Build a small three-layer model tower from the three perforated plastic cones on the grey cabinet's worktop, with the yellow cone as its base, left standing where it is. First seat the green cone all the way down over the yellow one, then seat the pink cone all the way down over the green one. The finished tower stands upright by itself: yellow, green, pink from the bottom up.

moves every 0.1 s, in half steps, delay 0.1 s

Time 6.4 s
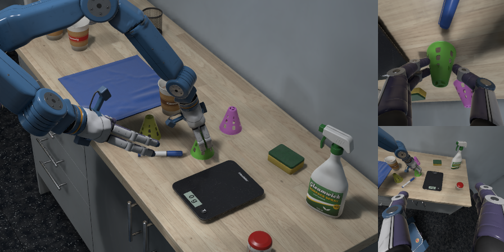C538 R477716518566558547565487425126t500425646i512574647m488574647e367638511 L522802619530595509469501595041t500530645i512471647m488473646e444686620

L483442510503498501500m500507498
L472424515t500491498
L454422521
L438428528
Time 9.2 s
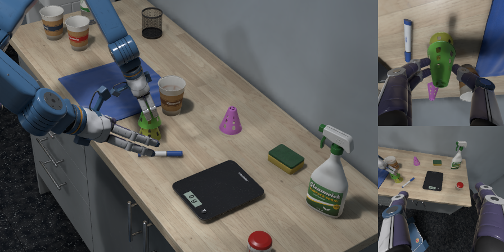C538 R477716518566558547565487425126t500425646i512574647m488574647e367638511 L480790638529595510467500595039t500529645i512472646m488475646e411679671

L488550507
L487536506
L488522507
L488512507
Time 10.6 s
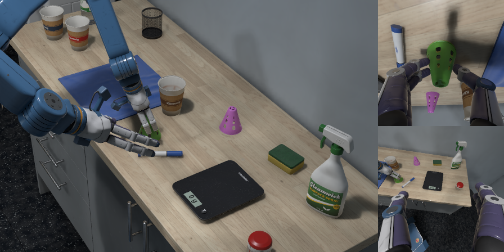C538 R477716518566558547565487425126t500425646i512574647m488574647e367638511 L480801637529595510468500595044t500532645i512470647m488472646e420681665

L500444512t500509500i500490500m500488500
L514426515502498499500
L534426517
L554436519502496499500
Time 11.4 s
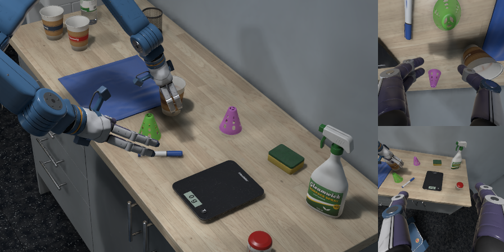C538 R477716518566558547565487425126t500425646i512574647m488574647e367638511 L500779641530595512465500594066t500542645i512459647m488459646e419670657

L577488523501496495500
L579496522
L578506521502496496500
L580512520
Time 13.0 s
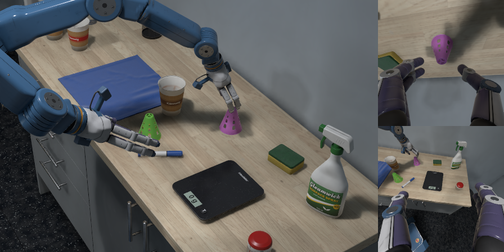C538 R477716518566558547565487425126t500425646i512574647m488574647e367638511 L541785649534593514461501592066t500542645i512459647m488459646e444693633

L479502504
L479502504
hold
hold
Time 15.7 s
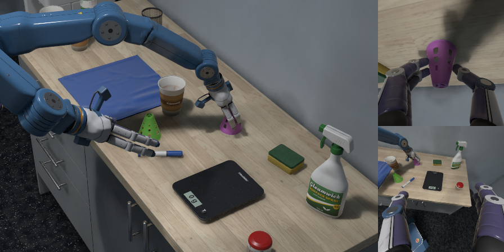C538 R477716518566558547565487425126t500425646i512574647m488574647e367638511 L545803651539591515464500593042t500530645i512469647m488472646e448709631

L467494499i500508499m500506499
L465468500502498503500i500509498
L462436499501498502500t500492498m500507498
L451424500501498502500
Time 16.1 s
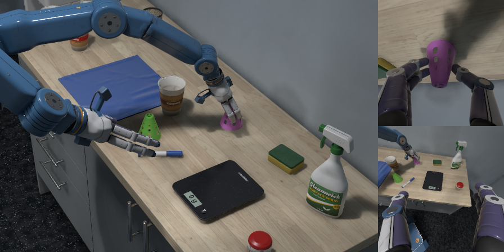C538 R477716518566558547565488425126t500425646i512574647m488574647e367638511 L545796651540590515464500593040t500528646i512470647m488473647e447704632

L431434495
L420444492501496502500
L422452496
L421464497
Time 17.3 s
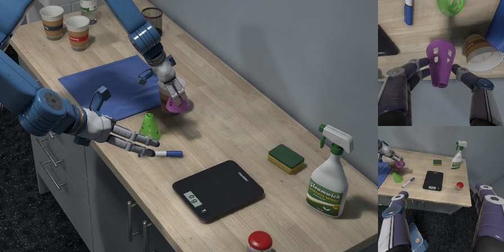C538 R477716518566558548565488425126t500425646i512574647m488574647e367638511 L499775641540590516462501592040t500528646i512470646m488474646e417668658

L398512494
L412514497500496504500
L438514505
L461510509
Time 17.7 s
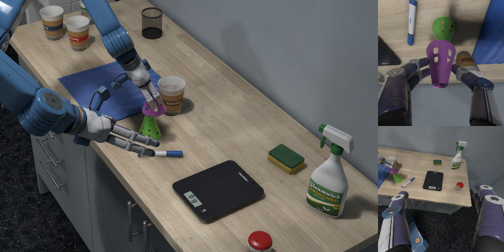C538 R477716518566558548565487425126t500425646i512574647m488574647e367638511 L482777637540590517460500592040t500528646i512470646m488474646e406675672

hold
hold
L487500513
hold
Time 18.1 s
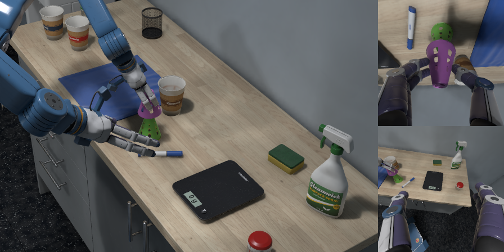C538 R477716518566558547565488425126t500425646i512574647m488574647e367638511 L480778637539591517460500592040t500528646i512470646m488474646e405678675

hold
hold
hold
L489498513
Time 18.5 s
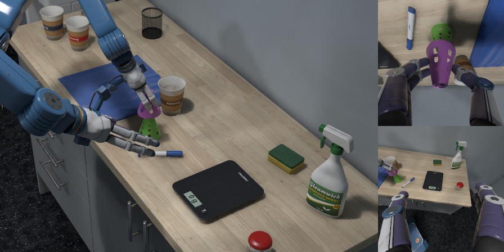C538 R477716518566558547565487425126t500425646i512574647m488574647e367638511 L480778637539591517460500592040t500528646i512470646m488474646e405678674

hold
hold
hold
L488510514
L488526514
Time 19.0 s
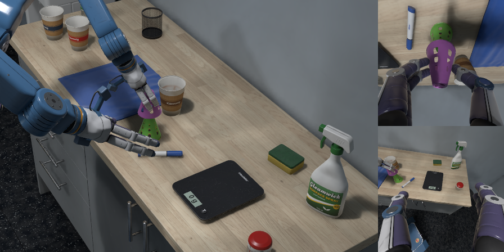C538 R477716518566558547565487425126t500425646i512574647m488574647e367638511 L480779637539591517460500592040t500528646i512470646m488474646e405678675

L489542513
L488554512500500500500
L490560511
L490558511
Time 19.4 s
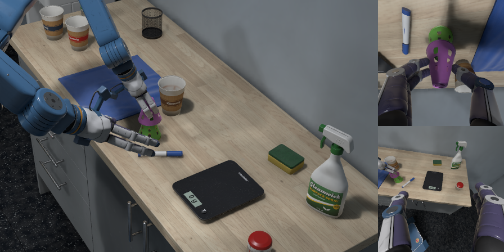C538 R477716518566558547565487425126t500425646i512574647m488574647e367638511 L480788638539591517460500592040t500528646i512470646m488474646e411679672

L491548508
L490534506
L491520508
L491510508
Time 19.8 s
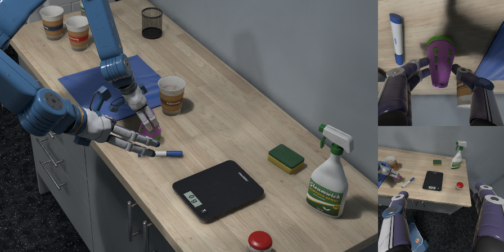C538 R477716518566558547565487425126t500425646i512574647m488574647e367638511 L480799638539591517460500592040t500528646i512470646m488474646e420680665

L492504510i500507499m500504499
hold
hold
hold
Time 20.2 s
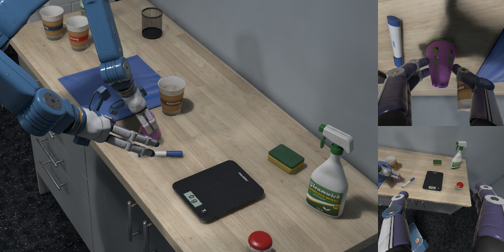C538 R477716518566558547565487425126t500425646i512574647m488574647e367638511 L480800638539591517460500592041t500529646i512470646m488473646e421681663

Lt500493498i500506499m500504499
L492496510t500498500i500502500m500501500
Lt500501500i500499500m500499500
L493492511t500503500i500497500m500497500
L493482511t500505500i500495500m500495500
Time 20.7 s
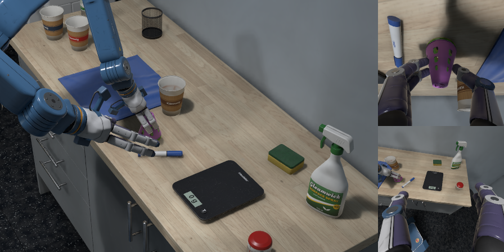C538 R477716518566558547565487425126t500425646i512574647m488574647e367638511 L480800638539591517460500592043t500530646i512469647m488472646e421681664

L491470512t500517500i500484500m500483500
L493446511t500516500i500486500m500483500
L494424513m500487500
L497414514
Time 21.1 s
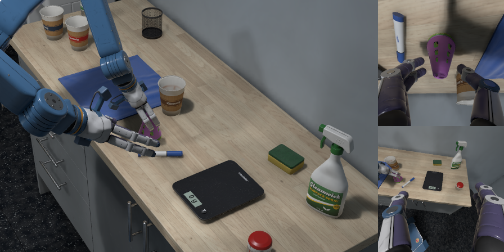C538 R477716518566558547565488425126t500425646i512574647m488574647e367638511 L481794638539591517460500592069t500544646i512457647m488459647e416680668

L502412515
L510414517
L516422518
L512444516
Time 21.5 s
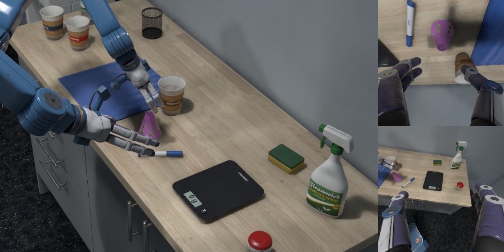C538 R477716518566558547565487425126t500425646i512574647m488574647e367638511 L483776639539591517460500592078t500548646i512453647m488454646e405676673

L507466515
L498486513
hold
hold
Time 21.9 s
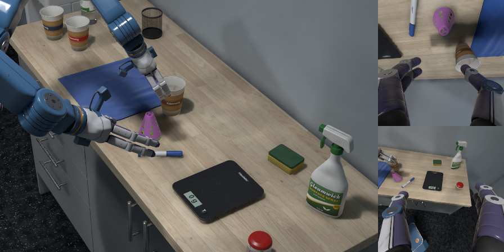C538 R477716518566558547565488425126t500425646i512574647m488574647e367638511 L488767640539590517460500592078t500548646i512453647m488454646e403671671

hold
hold
hold
L486500508
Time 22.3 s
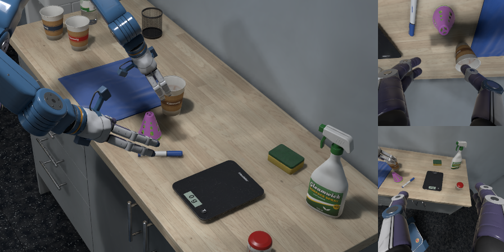C538 R477716518566558547565487425126t500425646i512574647m488574647e367638511 L488767640539590517460500592078t500548646i512453647m488454646e404671671

hold
hold
L487500510
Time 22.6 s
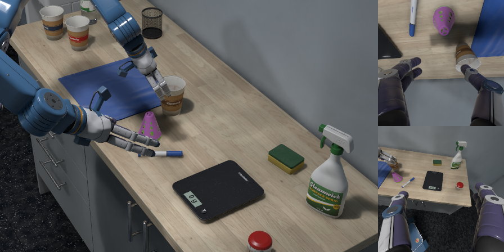C538 R477716518566558547565487425126t500425646i512574647m488574647e367638511 L488767639539590517460500592078t500548646i512453647m488454646e404671671

hold
hold
hold
hold
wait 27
done
